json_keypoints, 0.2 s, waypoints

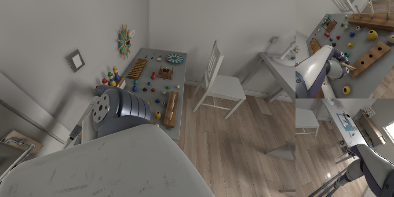R 622 66 1240, 0 0 -100, 100 0 0, 96, tips 15 -12 123, 21 106 124, 4 106 125, -13 107 122, -28 104 102. L 114 518 877, 0 0 -100, -84 -54 0, 4, tips 15 -36 124, 24 -55 126, 7 -55 125, -10 -40 61, -21 -40 55. Base. Head 71 48. Camera 76 74 1434, 22 63 -75, 94 -33 0
{"right": {"points": [621.6, 66.3, 1360.1, 563.6, 66.3, 1240.1, 679.6, 66.4, 1240.1], "thumb": [14.9, -12.0, 123.1], "index": [21.1, 105.6, 124.2], "middle": [3.9, 106.3, 125.3], "ring": [-12.5, 106.7, 121.6], "little": [-28.1, 104.4, 102.2]}, "left": {"points": [114.2, 518.1, 997.0, 104.1, 511.8, 877.0, 124.1, 524.7, 877.0], "thumb": [15.2, -36.4, 124.0], "index": [23.7, -54.9, 125.6], "middle": [6.6, -55.4, 125.1], "ring": [-9.9, -39.8, 60.9], "little": [-21.1, -39.7, 55.2]}, "base": [0.0, 0.0, 0.000], "head": [1.231, 0.843]}

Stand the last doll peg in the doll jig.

{"right": {"points": [621.4, 66.5, 1360.2, 563.4, 66.4, 1240.2, 679.4, 66.5, 1240.2]}, "left": {"points": [128.2, 519.6, 1018.0, 119.8, 514.2, 898.0, 136.4, 525.3, 898.0], "thumb": [16.1, -44.7, 121.4], "index": [22.4, -50.4, 124.2], "middle": [5.5, -50.7, 123.0], "ring": [-9.9, -39.9, 58.8], "little": [-20.9, -39.7, 53.8]}, "base": [0.1, -0.1, 0.000]}
